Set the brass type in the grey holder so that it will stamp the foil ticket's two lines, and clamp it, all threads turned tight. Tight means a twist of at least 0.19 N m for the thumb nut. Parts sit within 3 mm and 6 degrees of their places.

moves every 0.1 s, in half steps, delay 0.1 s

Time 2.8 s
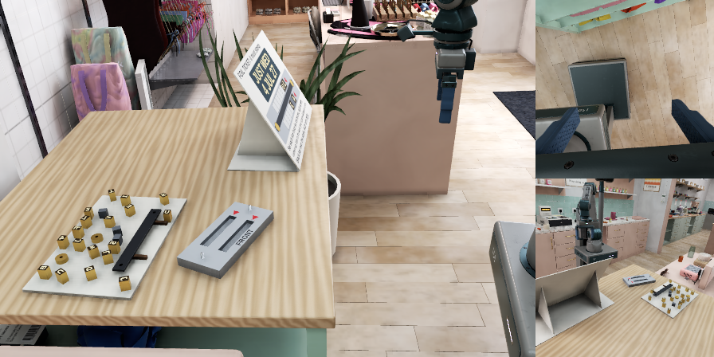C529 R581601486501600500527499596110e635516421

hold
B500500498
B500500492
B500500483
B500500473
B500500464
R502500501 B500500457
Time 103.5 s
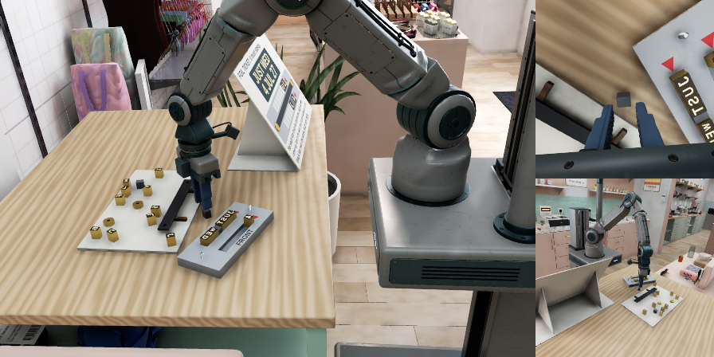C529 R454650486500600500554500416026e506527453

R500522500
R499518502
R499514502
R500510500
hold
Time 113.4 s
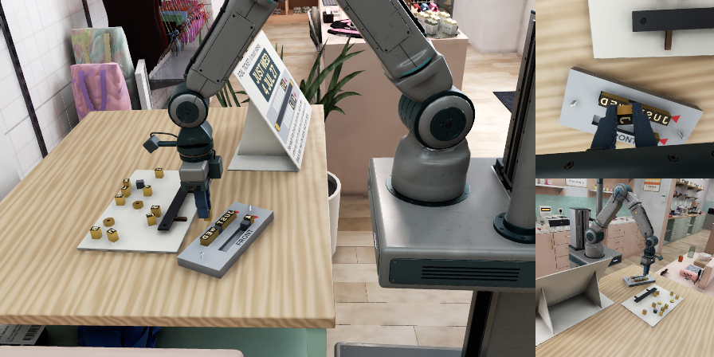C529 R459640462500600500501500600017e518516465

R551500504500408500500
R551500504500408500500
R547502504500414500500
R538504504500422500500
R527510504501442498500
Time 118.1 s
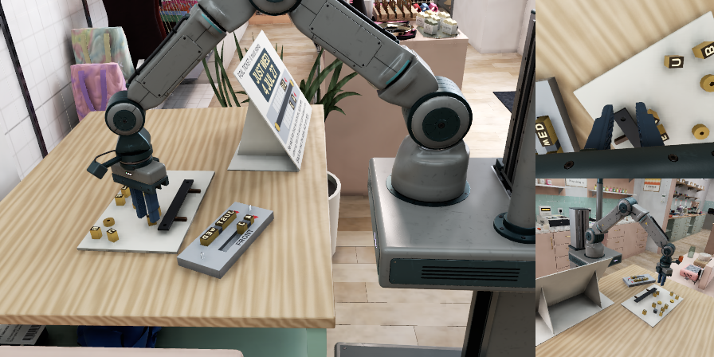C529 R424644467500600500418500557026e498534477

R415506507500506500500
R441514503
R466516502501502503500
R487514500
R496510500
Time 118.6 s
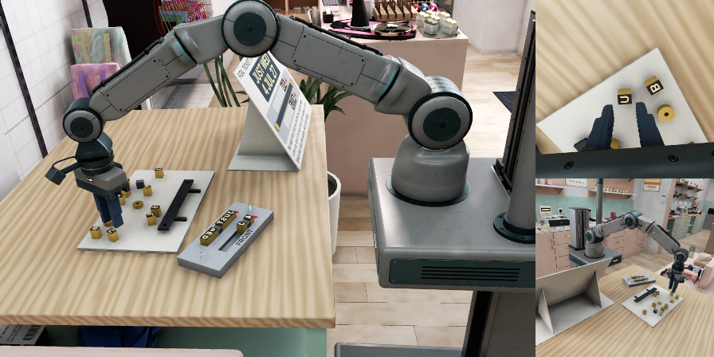C529 R407647468501600500420500560026e487551476

hold
hold
hold
R501504498
R500510496500502500500
R501516498
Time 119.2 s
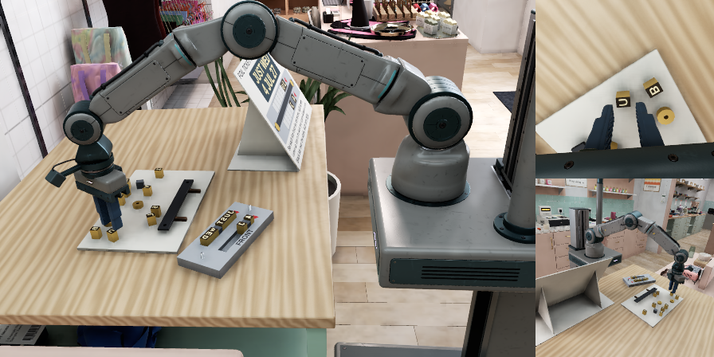C529 R407648468500600500420500560026e487552476

R500520500
R500518500
R500514500
hold
hold
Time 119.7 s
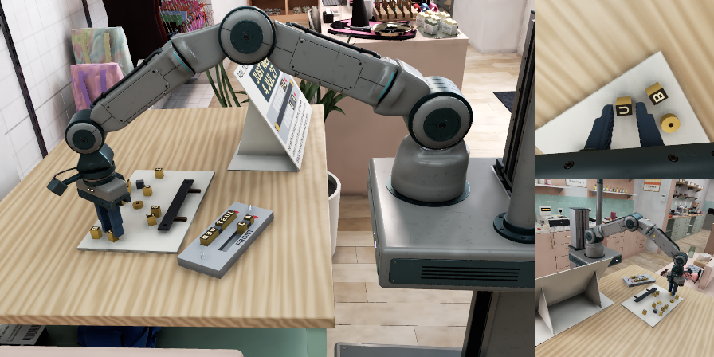C529 R407652467500600500420500560026e486554475

hold
R500500500499500502484
hold
R500500500
hold
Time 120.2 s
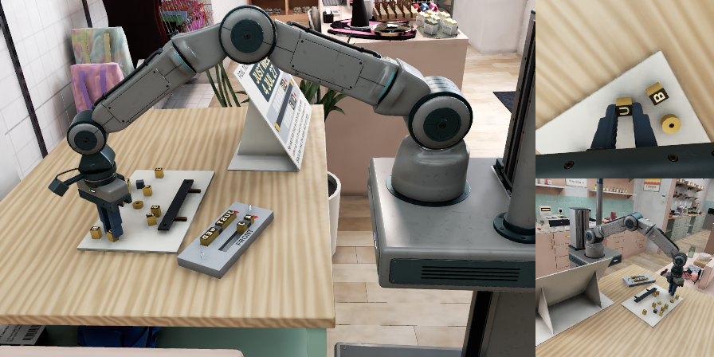C529 R407653467499600500420499560017e486554476

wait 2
R500488500
R502472501
R504456500500506500500
R510448498500516500500
R524452496499538497500
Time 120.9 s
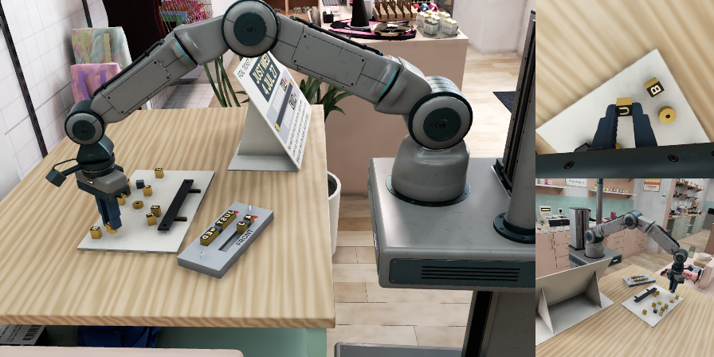C529 R407646467499600500422499563017e487551476

R542466495499562497500
R558482494500582500500
R570492491500594500500
R579498493501598498500
R581500492499600497500
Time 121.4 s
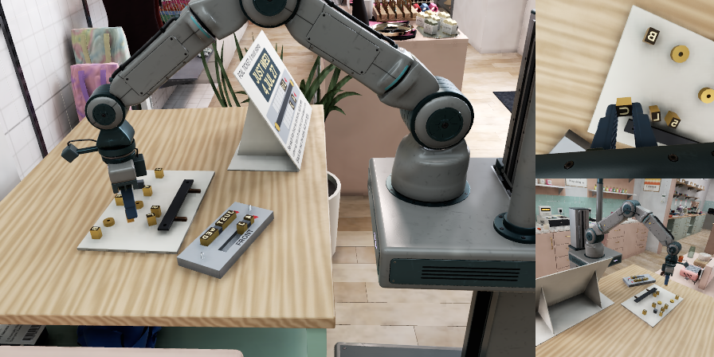C529 R421640465499600500479500598017e496537471

R581500492498600499500
R583500493500600500500
R583500493501602498500
R582500490499602497500
R582500490498600499500
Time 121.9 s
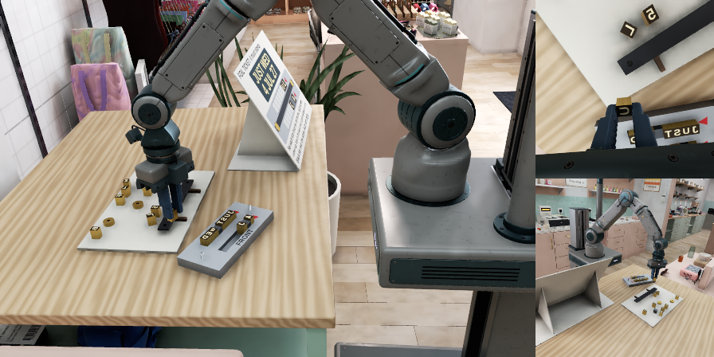C529 R443640463500600500566500575017e509524461

R581500492500600500500
R581500492501600498500
R579500491499600497500
R571500494499596497500
R560504495500586500500e535486468
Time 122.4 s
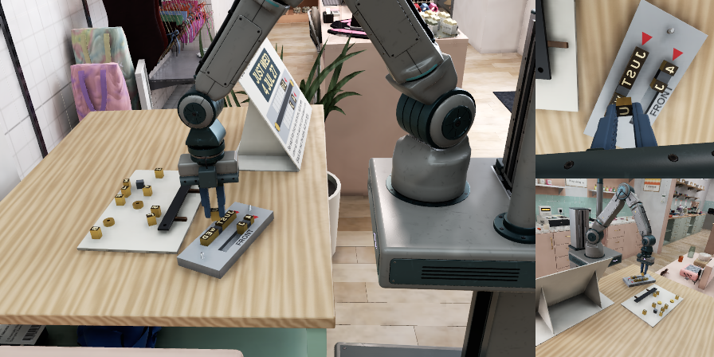C529 R465640461500600500600500492017e521515453

R540512495500564500500
R524518496501540498500
R511518501501520498500
R502514501
R501508498
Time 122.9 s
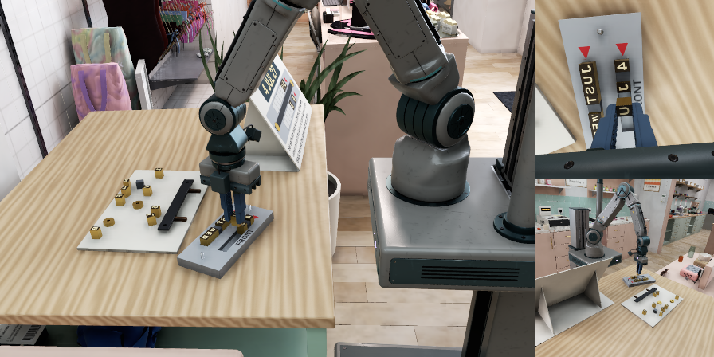C529 R473643460500600500587500451017e525514447

hold
hold
hold
R501500503
R501504503
R501508503
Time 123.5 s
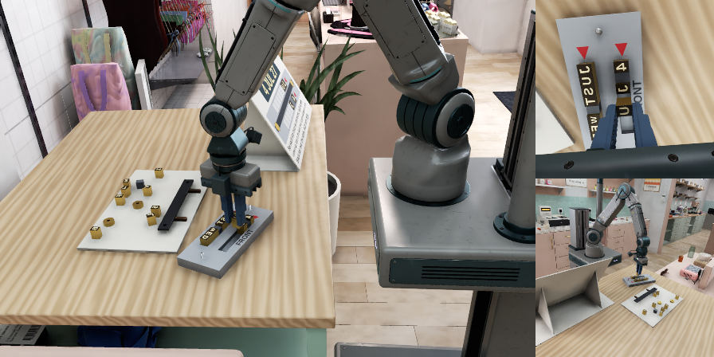C529 R473644460500600500587500451017e524515447

R499510502
R500510500
R500510500
R502512501
R500512500
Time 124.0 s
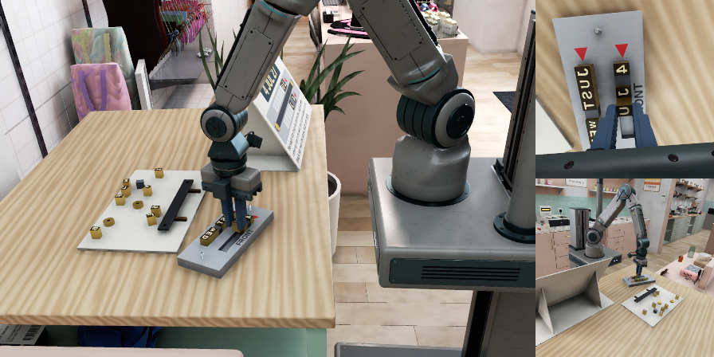C529 R473647460500600500587500451017e522516447

R500512500
R500510500
R502510501
R502510501
R502508501
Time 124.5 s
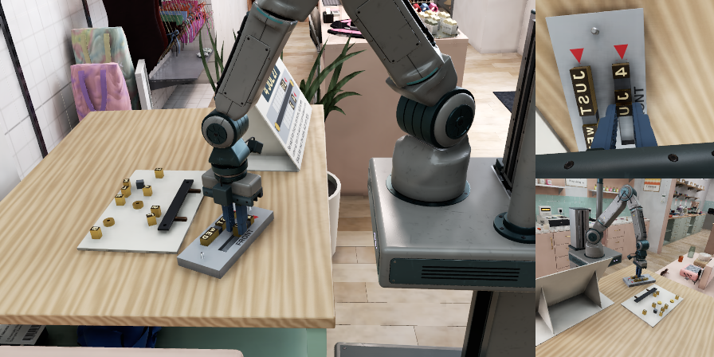C529 R473650460500600500587500451017e520518447

hold
R502502501
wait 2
R500500500
hold
R500500500500500500510
R500500500500500500506
